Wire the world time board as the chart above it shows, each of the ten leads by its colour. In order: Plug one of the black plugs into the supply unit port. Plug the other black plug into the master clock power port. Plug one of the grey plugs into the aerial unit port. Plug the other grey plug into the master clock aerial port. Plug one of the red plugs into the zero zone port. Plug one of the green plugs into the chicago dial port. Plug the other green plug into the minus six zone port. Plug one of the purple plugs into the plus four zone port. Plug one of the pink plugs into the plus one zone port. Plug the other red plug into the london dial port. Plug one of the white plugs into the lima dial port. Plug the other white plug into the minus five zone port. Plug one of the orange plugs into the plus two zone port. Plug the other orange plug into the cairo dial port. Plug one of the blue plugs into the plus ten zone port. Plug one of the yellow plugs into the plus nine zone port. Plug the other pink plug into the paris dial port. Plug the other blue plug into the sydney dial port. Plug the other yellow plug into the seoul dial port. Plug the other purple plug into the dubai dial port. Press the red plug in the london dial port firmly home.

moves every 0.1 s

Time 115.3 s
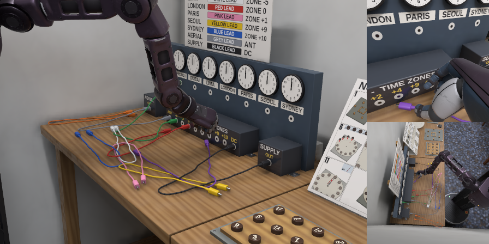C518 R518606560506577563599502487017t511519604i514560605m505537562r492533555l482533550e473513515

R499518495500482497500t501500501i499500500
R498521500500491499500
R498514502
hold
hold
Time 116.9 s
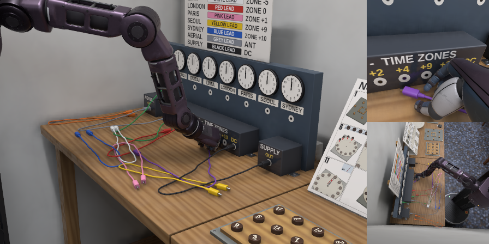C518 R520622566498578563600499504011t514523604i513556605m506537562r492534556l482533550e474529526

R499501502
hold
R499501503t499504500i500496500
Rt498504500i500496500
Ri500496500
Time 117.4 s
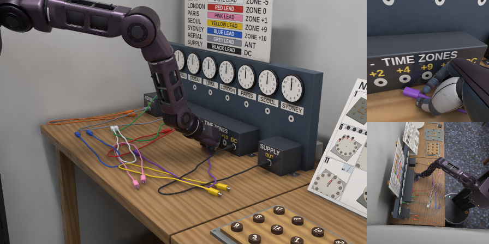C518 R521622566498578563600499503003t514529605i513551605m506537562r492534556l482533550e474529527

Rt499505500i501495500
Rt499505500i501495500
Rt499505500i501495500
R495499500t498502499i500498499
R488496497t499509497i501492497m500500499r500500499l500500499
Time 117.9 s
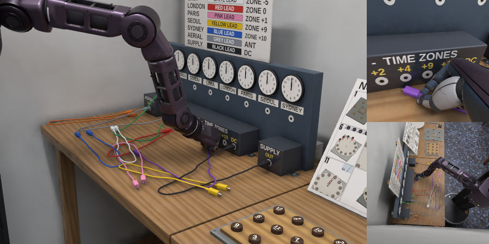C518 R520622566498578563600500504000t514532605i514548606m506537562r492534556l482533550e474529526

R483492496t500517493i503483493m500500497r500500497l500500498
R480490498t501516494i503485494l501500498
R479491502t500510497i501490497m500500497l501500498
R479493506m500500497r500500498l501500498
R480495508r500500498l500500498
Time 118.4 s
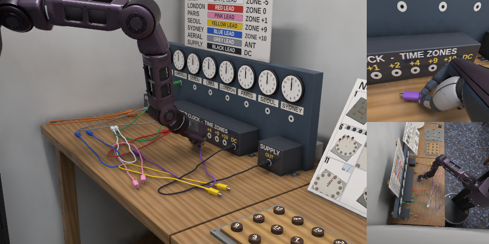C518 R510618566498578562600499503000t512533605i514546606m506537558r492534552l483533547e474523522

R480496510m500500497r500500498l500500498
R480495511
R481495511m500500498r500500498l500500498
R481496511
R481497511m500501498r500501498l500501498
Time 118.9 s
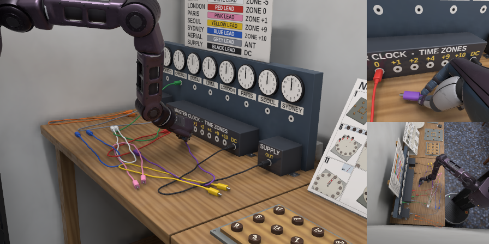C518 R500616571498578562600499503000t512533605i514546606m506537555r492534549l482533544e474521522

R481497512
R481496512
R480496512
R481496512r499501499l500501500
R485497509
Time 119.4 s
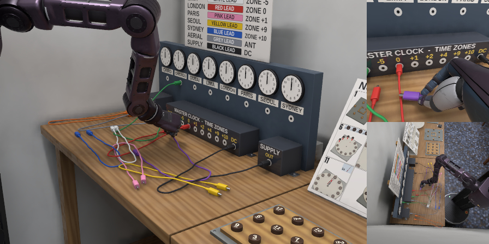C518 R491615577498578563600499503000t512533605i514546606m506538553r492535548l482535543e474522522

R492499505
hold
hold
R499499500
R499499498
R501497489500503500500
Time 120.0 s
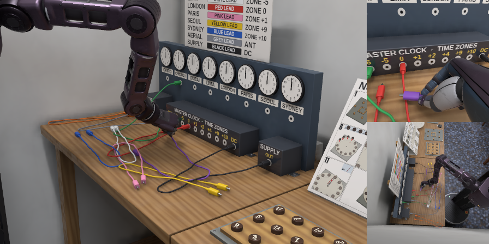C518 R490615577498578563600499504000t512533605i514546606m506538553r491536548l482535543e474522522

R503495478500507500500
R504495470500509500500
R505498468500510500500
R503506477500508501500
R501513488500505500500
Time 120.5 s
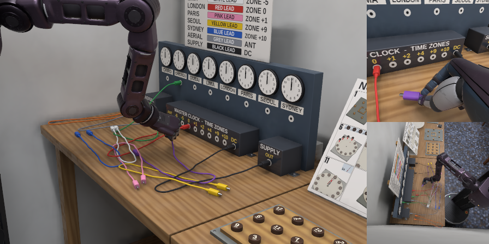C518 R492614564507578562599500489000t512533605i514546606m506538553r491536548l482535543e474519520

R500511497500502500500
R500505499
hold
hold
hold
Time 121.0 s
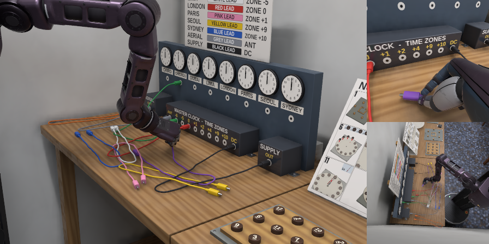C518 R492617563508578562599500488000t512533605i514546606m506538553r491536548l482535543e474521521

R499505501
R499510501
R499512501
R499510501
R499506500
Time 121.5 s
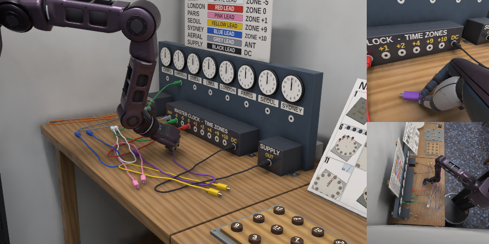C518 R492621563508578563599500488000t512533605i514546606m506538553r491536548l482535543e474525524

hold
Rt502511496i502489496
Rt502513495i502487495
Rt502515494i503486494r500501499
Rt502512495i502488495r500501500
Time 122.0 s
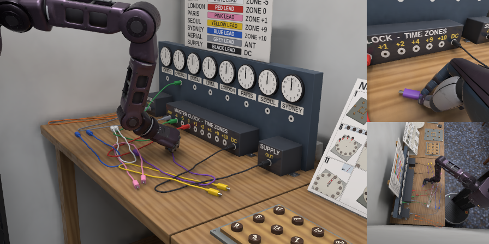C518 R492622563508578562599500488000t512533605i514546606m506538553r491536548l482535543e474526524

Rt501502498i500498498m500499503r500499502l501499502
Rt500490500i498509500m500498506r500498506l501497504
Rt500486500i499513500m500499507r500498507l500499503
Rt500486500i499514500l500499502
Rt500492500i499508500m500500504r500499502l500500501
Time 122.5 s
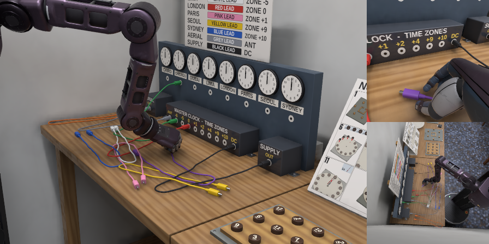C518 R492622563507578562599500488013t513521604i513557605m506536560r491534554l482533547e474526524

Ri500502500r500500501l500500501
Rt500500501r500500501l500500501
Rt500501500i500499500l500500501
Rl500500501
R498493498l500500501
R495481493l500500501
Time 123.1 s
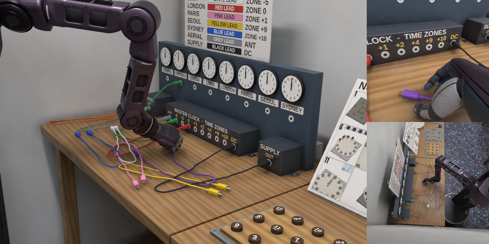C518 R492621562508578562599500488016t513519604i513560605m506536563r491534556l482533549e474525524

R492476487
R489479481l501500501
R490487483
R494495492
hold
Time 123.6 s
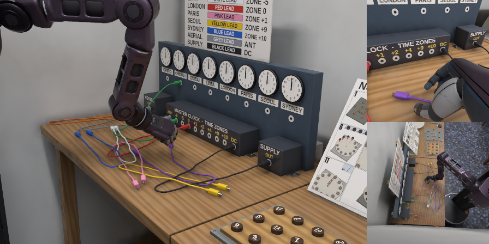C518 R488613555508578562599500488016t513519604i513560605m506536563r491534556l482533550e474517518

hold
hold
R498486501500499500500
R499476503500497500500
R502483508500492500500
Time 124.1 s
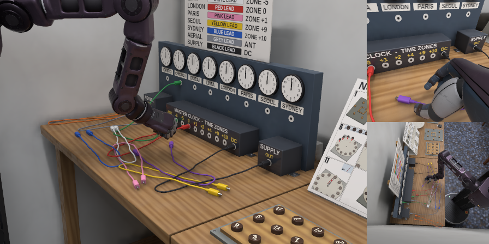C518 R488607556506578563600500491016t513519604i513560605m506536563r491534556l482533550e473513516

R504499513500488500500
R504513511500491500500
R501519506
R499515502
hold
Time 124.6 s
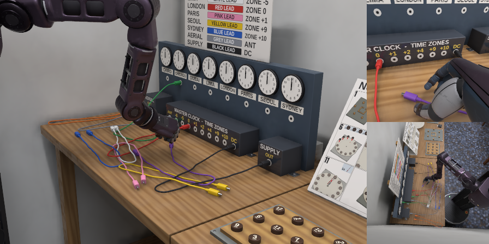C518 R489613559499578563600500501016t513519604i513560605m506536563r491534556l482533550e474516518

R499500500
hold
hold
R503505509t500502500i500497500
R506510517t501508498i501491498m500500498r500500498l500500499
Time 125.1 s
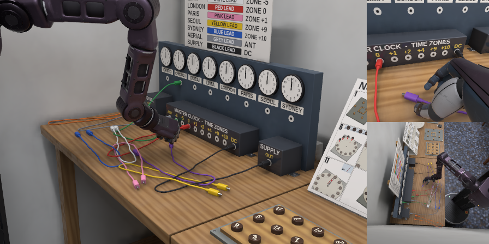C518 R490615561499578563600500501014t513520604i513558605m506536563r491534556l482533550e474517519

R507514519t500503500i500497500m499500500r500500499l500500501
R505515515t500509498i501491498m500500498r500500498l500500499
R502515508t499500500i500499500m500500501r500500501l500500501
R500513503t499497501i499503501
R499508500
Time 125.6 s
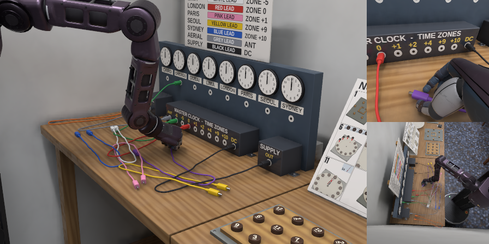C518 R492622566499578563600500501009t512524604i513554605m506536562r492534555l482533550e474525524

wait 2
Rt500499500
hold
R499500501t500505500i500494500
hold
R499500502i501493499
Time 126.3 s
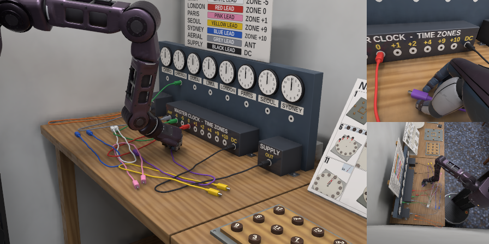C518 R492622566499578563600500501005t513526604i513552606m506536562r492534556l482533550e474525524

R499501502t500504500i501493499
Rt500504500i501494500
Rt500504499i501495499l500500499
Rt500508497i501491496m500500498r500500498l500500498
Rt501513495i502487494m500500497l501500498
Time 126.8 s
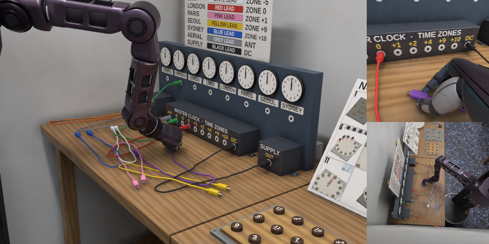C518 R492622567499578563600500501003t513527604i513548605m506536562r492534555l482533549e474526524

Rr500500497l501500498
R499498501500501499500t501516494i503485494m500500497l501500498
R498490500500506500500t501518493i503483493m500500497r500500498
R499481498500512502500t501513496i502488496r500500498l500500498
R503480498500519504500t501507498i500492497m500500497r500500498l500500498
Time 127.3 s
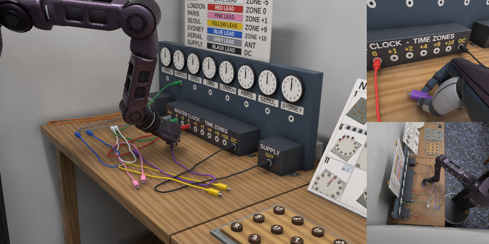C518 R492618566505578563599502489001t512528604i514549606m506536557r492533551l482533546e474523523

R510485499500524504500r500500498
R515493501500526504500t502509497i501489496m500500497r500500498l500501498
R518497502501526505500t501508498i501492497r500501498
R519499502501526505500t502510497i502490496m500501498
R520500501502527504500t501508498i501492497r500501499l500501499
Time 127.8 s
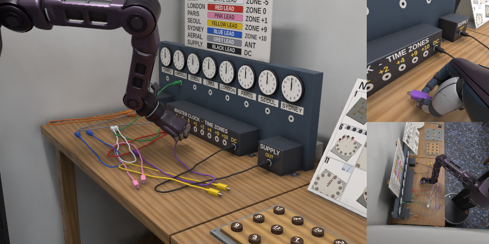C518 R501615566524578557586510450002t513528604i513548605m506537554r492534549l482534544e474521523

R519502501502526504500t501509497i501491497r500501499
R518503502502526503500t501508498i501492498l500501499
R516506505502523503500r500501499
R512508507502518502500t502510497i502490496
R506506506501511501500t501508498i501491497
